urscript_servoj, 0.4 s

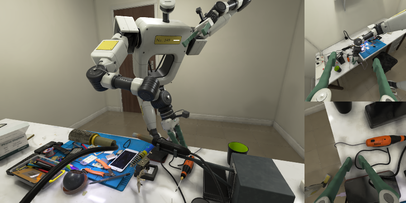R joints 72 38 -62 89 -55 -32 -102, 619 -223 18, 35 25 -90, 59 -81 0, 22. L joints 167 39 -117 144 -17 -12 -73, 416 -8 519, 33 -80 -50, -92 -16 -36, 124. Torso joints 463. Camera 1110 -611 441, -86 42 -30, 45 89 -3
servoj([1.2513, 0.6716, -1.0802, 1.5575, -0.9677, -0.5606, -1.7769]) # right
rq_move(209) # right
servoj([2.9069, 0.6890, -2.0344, 2.5101, -0.2923, -0.2021, -1.2705]) # left
rq_move(0) # left
set_torso([0.463])

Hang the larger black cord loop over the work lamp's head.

servoj([1.2477, 0.6680, -1.0840, 1.5474, -0.9577, -0.5599, -1.7866]) # right
rq_move(255) # right
servoj([2.9066, 0.6890, -2.0345, 2.5088, -0.2922, -0.2009, -1.2710]) # left
